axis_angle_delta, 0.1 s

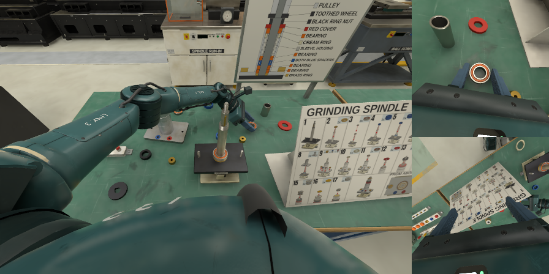R 386 -306 391, 0 0 -100, 0 100 0, 110. L 614 -43 19, 8 -74 -67, -99 -12 1, 49. Base. Head 15 50. Camera 104 20 502, 62 17 -77, 26 -97 0

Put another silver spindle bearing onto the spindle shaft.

left position: 0.0 0.0 0.0; gripper: 3.8
base: 0.0 0.0 0.0
